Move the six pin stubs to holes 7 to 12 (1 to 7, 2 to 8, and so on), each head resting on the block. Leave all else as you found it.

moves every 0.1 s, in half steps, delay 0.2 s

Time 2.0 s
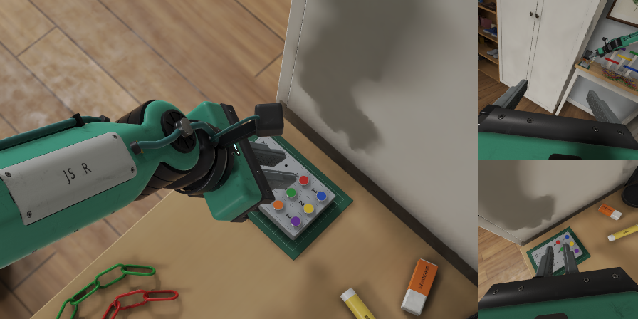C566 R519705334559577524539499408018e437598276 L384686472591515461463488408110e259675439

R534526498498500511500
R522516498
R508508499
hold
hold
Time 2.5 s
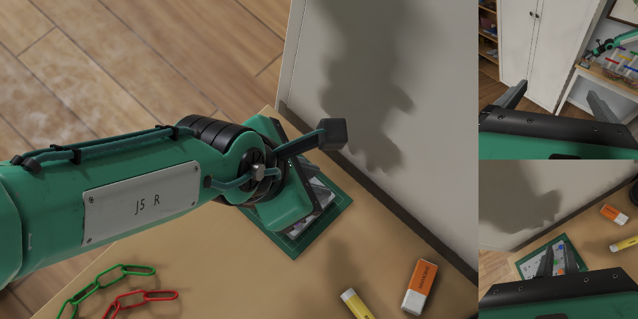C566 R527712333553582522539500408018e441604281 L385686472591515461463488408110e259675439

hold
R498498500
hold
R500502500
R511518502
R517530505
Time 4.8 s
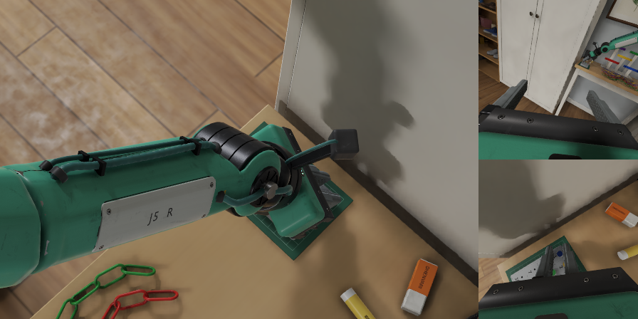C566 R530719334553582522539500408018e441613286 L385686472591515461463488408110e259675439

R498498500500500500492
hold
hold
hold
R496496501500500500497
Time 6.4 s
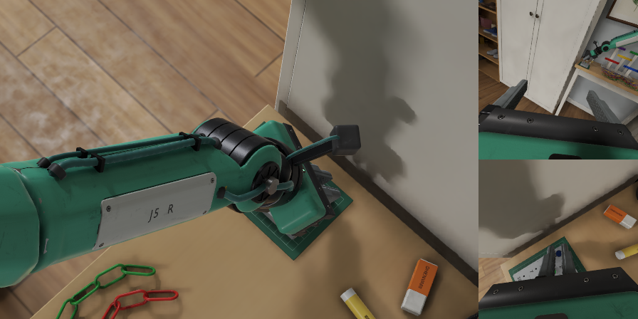C566 R530716335553582522539500408012e441610285 L385686472591515461463488408110e259675439

R453496544
R459500537
R473502523
R487502510
hold
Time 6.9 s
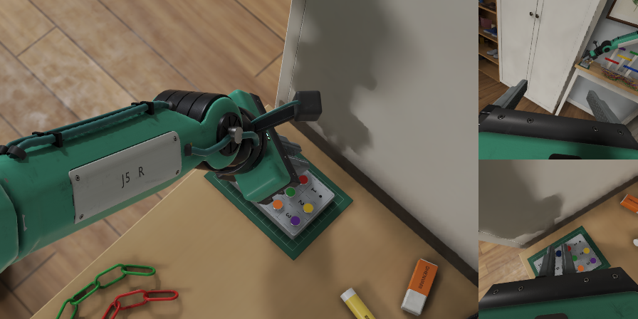C566 R521716344553582522539500408012e438612283 L384686472591514461463488408110e259675439

R498496500
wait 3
R496498501
hold
R496498501
hold
hold
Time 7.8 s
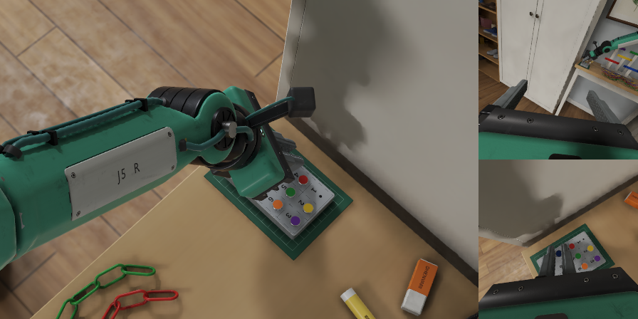C566 R520717344553582522539500408012e438613283 L385686472591515461463488408110e259675439

R496500501
R496504501
hold
R498500498
R498500498
R496500501
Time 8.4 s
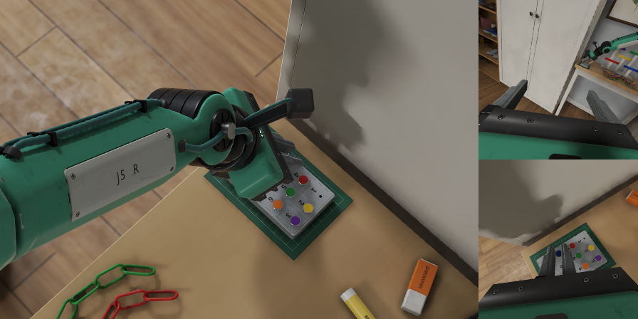C566 R520717344553582522539500408012e438614283 L385686472591515461463488408110e259675439

R496502501
hold
R498504500
hold
hold
hold
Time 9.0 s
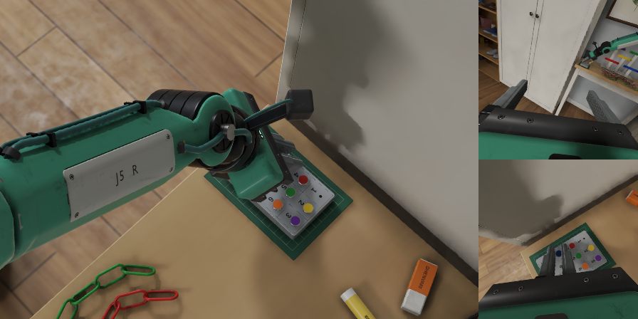C566 R520718344553582522539500408012e438614283 L384686472591514461463488408110e259675439

R496500501
R494496501
hold
R498496498
R498496498
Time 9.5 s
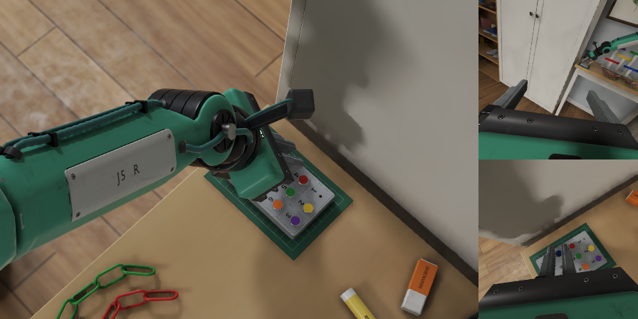C566 R520718344553582522539500408012e438614283 L385686472591515461463488408110e259675439

hold
R498500500
hold
R496502501
hold
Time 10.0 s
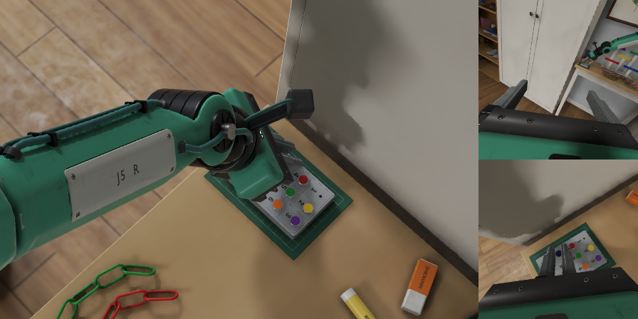C566 R520718344553582522539500408012e438614283 L384686472591514461463488408110e259675439

hold
R496500501
R496496501
hold
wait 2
R498498498
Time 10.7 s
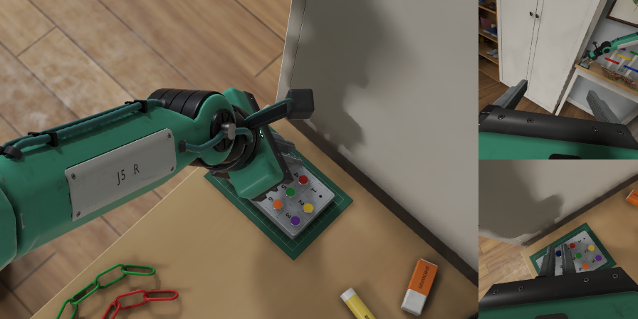C566 R520718344553582522539500408012e438614283 L385686472591514461463488408110e259675439

hold
R498500500
hold
R498502500
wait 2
R496500501
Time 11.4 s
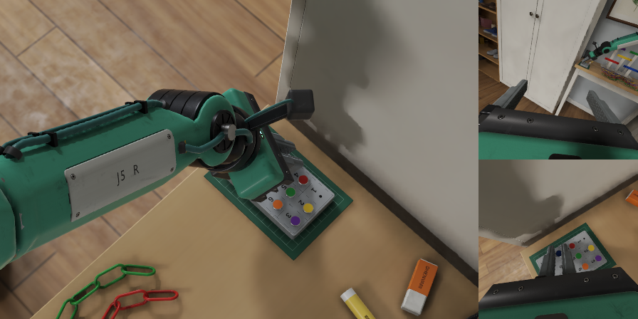C566 R520718344553582522539500408012e438614283 L384686472591514461463488408110e259675439

R496496501
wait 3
R498498498
hold
R498500500
hold
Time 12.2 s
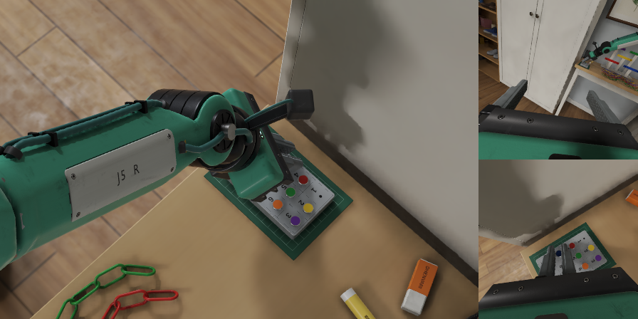C566 R520718344553582522539500408012e438614283 L385686472591514461463488408110e259675439

R498502500
hold
hold
R496500499
R494500499
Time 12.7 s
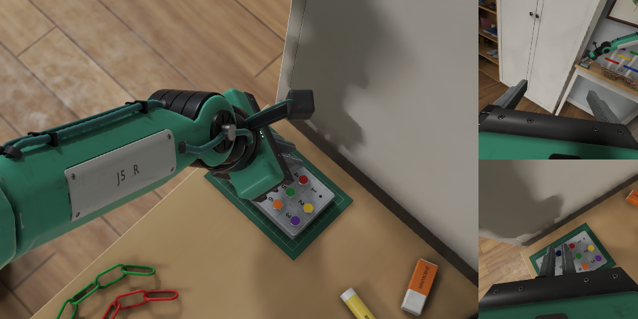C566 R520718344553582522539500408012e438614283 L384686472591514461463488408110e259675439

R494498499
hold
R496500501
R498500502
hold
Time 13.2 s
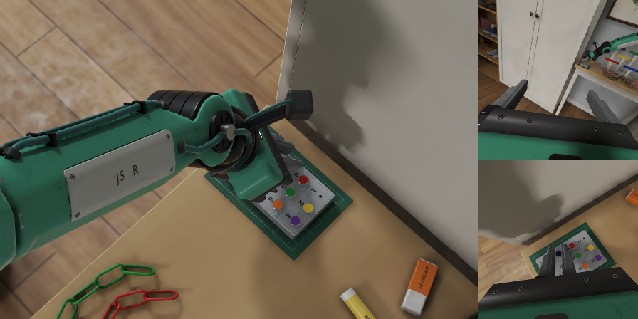C566 R520718344553582522539500408012e438614283 L385686472591514461463488408110e259675439

hold
R498502500
hold
R498504500
hold
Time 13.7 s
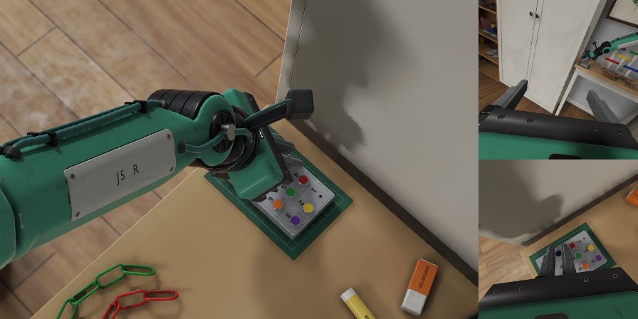C566 R520718344553582522539500408012e438614283 L384686472591514461463488408110e259675439

hold
hold
R498500500
hold
hold
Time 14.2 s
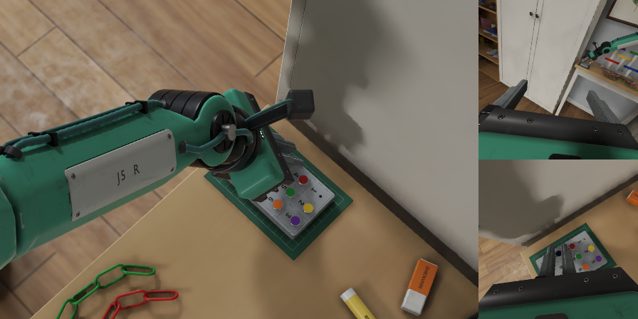C566 R521718344553582522539500408012e438614284 L385686472591515461463488408110e259675439

R498498500
hold
R496500501
hold
hold
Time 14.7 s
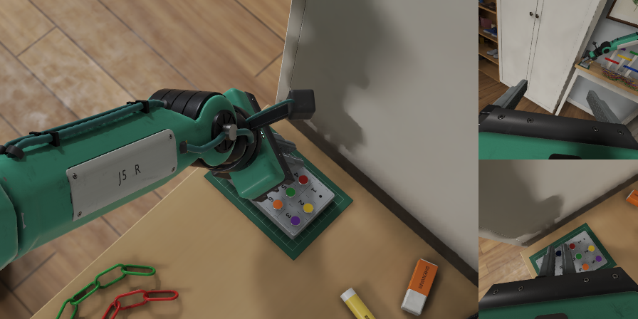C566 R521718344553582522539500408012e438614284 L385686472591514461463488408110e259675439

R496502501
Re494512501
R496504501
hold
hold
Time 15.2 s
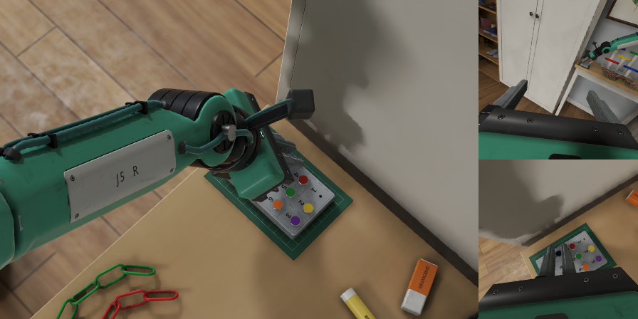C566 R521718344553582522539500408012e437615283 L384686472591514461463488408110e259674439

R496502499
R494500499
R493500497
R493500497
hold
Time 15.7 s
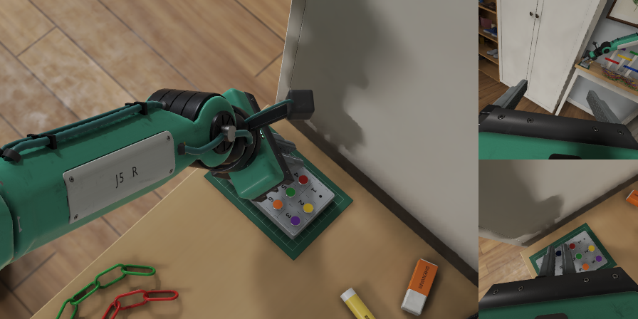C566 R520718344553582522539500408012e437615283 L385686472591515461463488408110e259675439

R496500503
R498500502
hold
R498502500
hold
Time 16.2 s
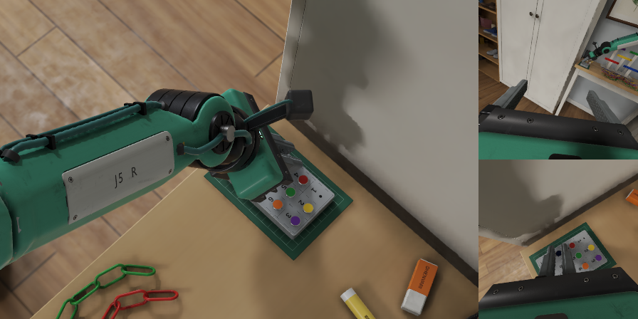C566 R520718344553582522539500408012e437615283 L384686472591514461463488408110e259675439

hold
hold
R498498500
hold
hold
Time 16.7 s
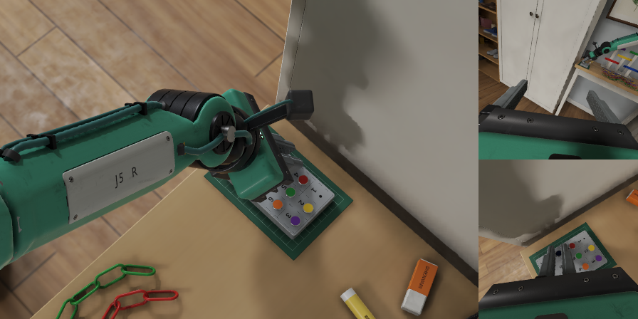C566 R520718344553582522539500408012e437615283 L385686472591514461463488408110e259675439

hold
hold
R498500500
R498502500
hold
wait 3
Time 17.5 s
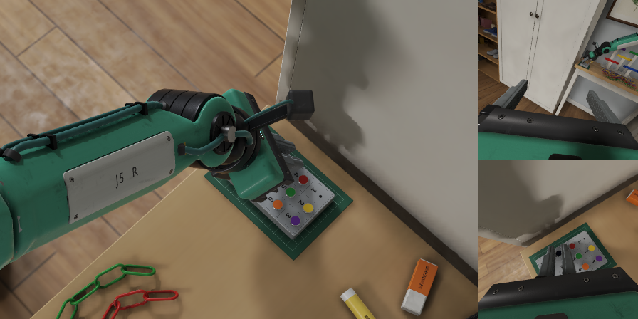C566 R520718344553582522539500408012e437615283 L384686472591514461463488408110e259675439

R496498499
R496494501502500498500
R498492502506500487500
R500490502510500474500
R500492500513500467500
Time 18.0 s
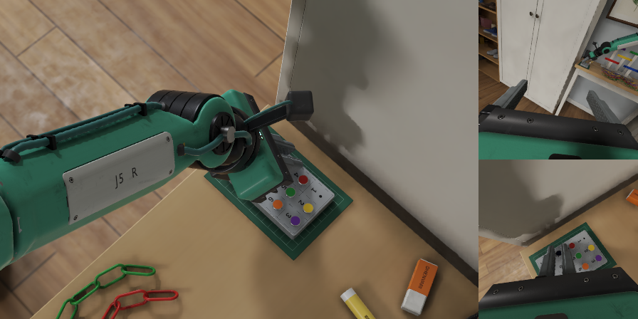C566 R521718344554581523539500408012e435616282 L385686472591515461463488408110e259675439

R499492496513500469500
R499494494507500481500
hold
hold
hold
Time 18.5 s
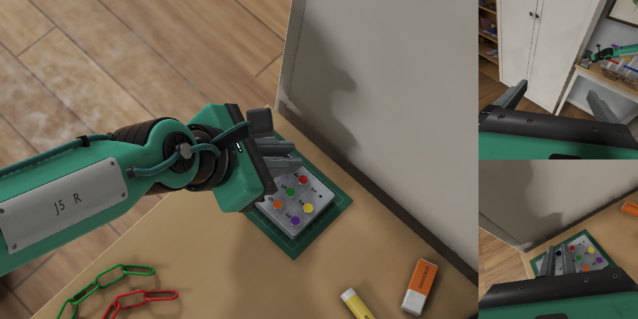C566 R521717344570565530539500408012e421630280 L384686472591514461463488408110e259675439

R498500502
R498500502
R498500502
R496502501
hold
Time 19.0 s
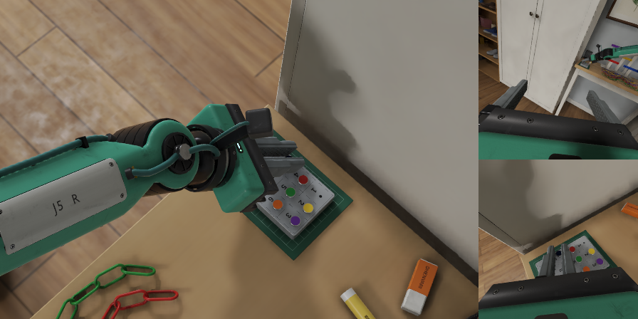C566 R521717345570564530539500408012e421631280 L385686472591514461463488408110e259675439

R496500499
R496502499
R496502499
hold
hold
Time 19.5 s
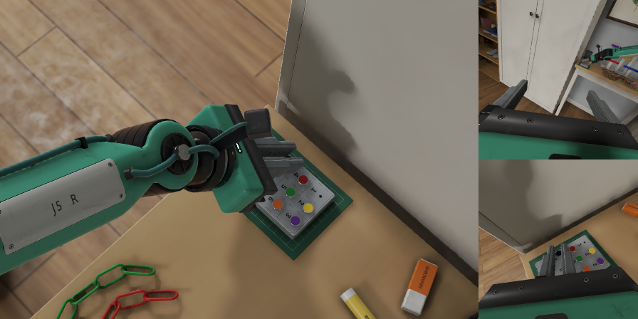C566 R521718345571564530539500408012e420632280 L384686472591514461463488408110e259675439

hold
R494500499
hold
R494502499
hold
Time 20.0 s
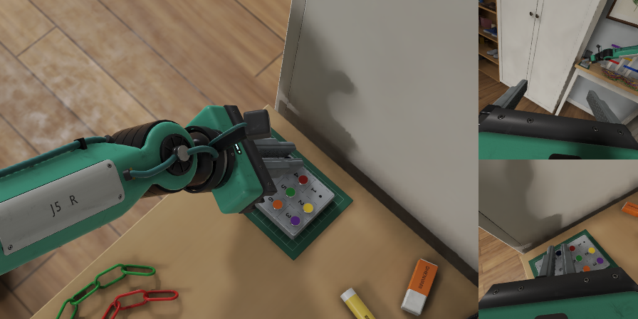C566 R521718345571564530539500408012e420632280 L385686472591515461463488408110e259675439

R494504499
hold
hold
R494506499
hold
hold
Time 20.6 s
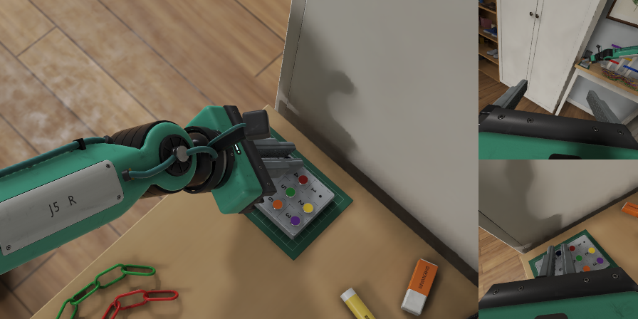C566 R521718345571564530539500408012e420632280 L384686472591514461463488408110e259675439

hold
hold
hold
hold
R491504497
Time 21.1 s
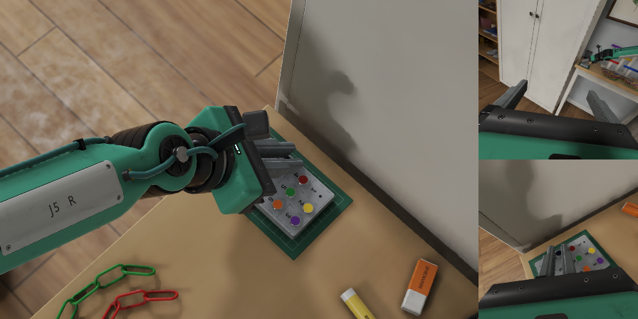C566 R521718345571564530539500408012e420633280 L384686472591514461463488408110e259675439

R491502497
R491500497
R492500499
hold
hold
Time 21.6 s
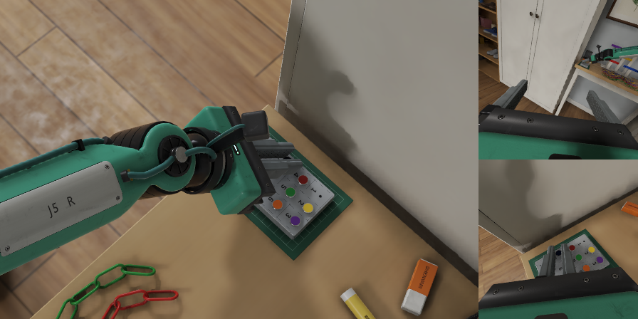C566 R520718344571564530539500408012e420632280 L385686472591514461463488408110e259675439

R494500501503500495500
R494500499505502491500
R494498499505500491500
R496498501504500489500
R498498500504500489500
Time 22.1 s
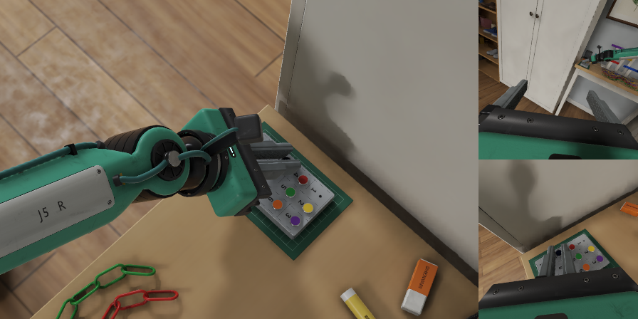C566 R520718344574560531539500408012e414638281 L385686472591515461463488408110e259675439

R496498501504500489500
hold
hold
hold
hold
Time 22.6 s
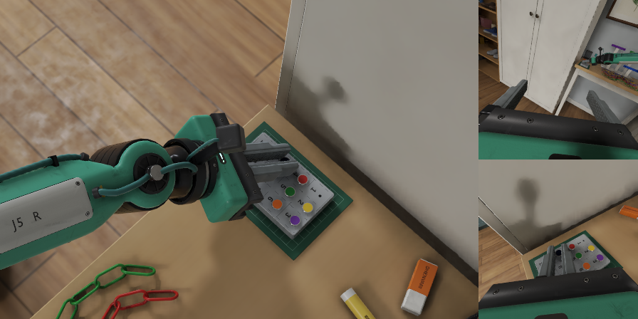C566 R520718344578553533539500408012e407645283 L385686472591515461463488408110e259675439

hold
R500496498
hold
R500496500
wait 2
R498498500
R498500500
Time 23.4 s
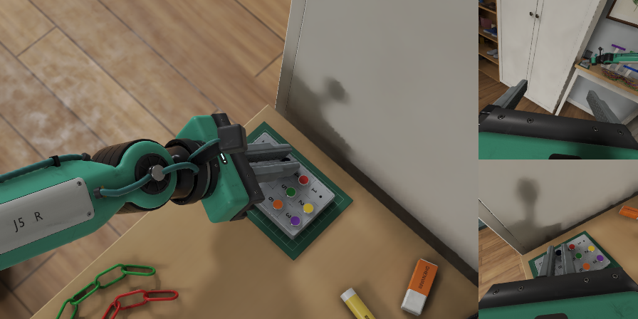C566 R520718344578553533539500408012e407644283 L385686472591515461463488408110e259675439

R498502500
R498504500500500500506
hold
R498498500
R496490501
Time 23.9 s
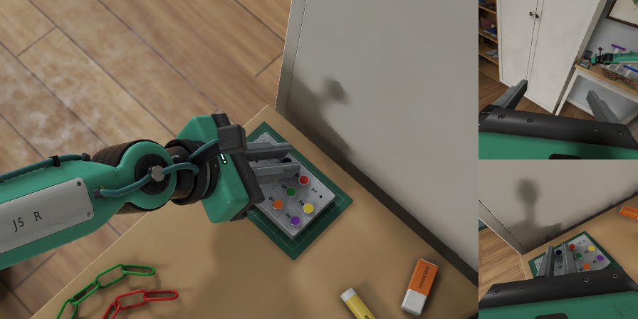C566 R520719344578553533539500408018e407645284 L384686472591515461463488408110e259675439

R498484498500500502500
R503482493496500511500
R508484487490498524500
R514492471487498531500
R519498458485500533500
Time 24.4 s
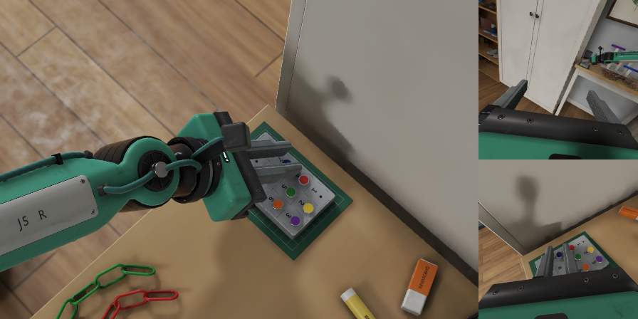C566 R521716344575558532539500408018e418633279 L384686472591514461463488408110e259675439

R517500457487500531500e600388518
R514500461488500528500e575416526
R509502466491500522500
R508500472496500511500
R501502484
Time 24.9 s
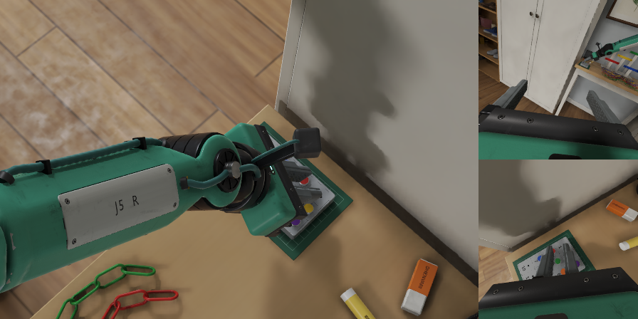C566 R526717332554581523539500408018e441607283 L385686472591515461463488408110e259675439

R497500494
hold
hold
hold
hold
R496498503
